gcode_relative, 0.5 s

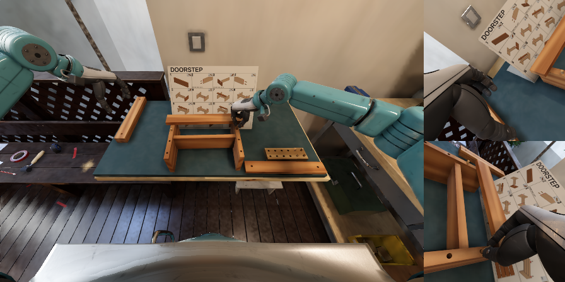R 537 -109 164, 0 1 -100, 64 77 0, 0, tips 15 37 124, 16 55 126, 6 44 64. L 535 332 277, 0 0 -100, -95 32 0, 72, tips 15 -3 124, 21 -90 125, 4 -90 125. Base. Head 0 52. Camera 114 0 582, 62 0 -78, 0 -100 0

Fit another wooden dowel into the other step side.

T1 G91 G1 X-0.7 Y-0.7 Z-3.3
T1 M100 (thumb) -0.7 -5.4 1.1
T1 M100 (index) -0.9 5.2 1.1
T1 M100 (middle) 0.0 1.1 0.2
T2 G91 G1 X0.0 Y0.0 Z0.0 A0.0 B0.0 C0.0 S72.0
